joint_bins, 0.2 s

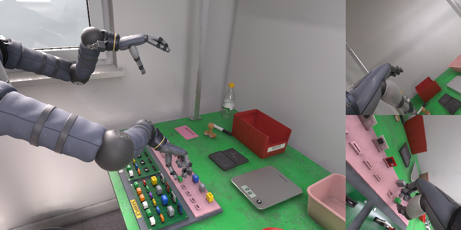R joints 63 27 -95 81 20 -82 63, 606 -218 801, -3 -55 -84, 100 -5 0, 17, tips 15 30 124, 24 63 125, 6 63 125, -10 40 66, -21 39 59. L joints 60 13 -50 117 4 -83 47, 587 -26 1191, 64 -18 -74, -72 20 -67, 96, tips 15 12 123, 21 -106 124, 4 -106 125, -13 -107 122, -28 -104 102. Torso joints 723. Base. Camera 239 -823 1421, 42 78 -46, 89 -46 3

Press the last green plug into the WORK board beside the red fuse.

126 127 128 125 127 130 129 45 128 128 128 128 128 128 128 128 128 128 128 128 128 128 128 128 128 128 128 128 128 128 255 128 128 128 128 128 128 128 128 128 128 128 128 128 128 128 128 128 128 128
